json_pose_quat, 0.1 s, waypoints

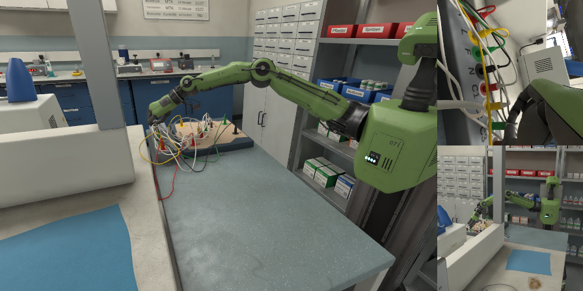R 647 -621 74, 28 -53 -80, 93 36 9, 0, tips 18 36 107, 20 53 108, 7 44 67, -10 41 59. Base. Camera 822 272 411, -43 -79 -45, -88 47 1
{"arm": {"position": [0.647, -0.621, 0.074], "rotation": [0.280, 0.548, 0.775, -0.143], "gripper": 0.000, "thumb": [0.018, 0.036, 0.107], "index": [0.020, 0.053, 0.108], "middle": [0.007, 0.044, 0.067], "ring": [-0.010, 0.041, 0.059]}, "base": [0.000, 0.000, 0.000]}

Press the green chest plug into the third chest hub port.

{"arm": {"position": [0.645, -0.619, 0.066], "rotation": [0.276, 0.550, 0.775, -0.145], "thumb": [0.019, 0.049, 0.100], "index": [0.022, 0.041, 0.100], "middle": [0.007, 0.045, 0.065], "ring": [-0.010, 0.042, 0.058]}}
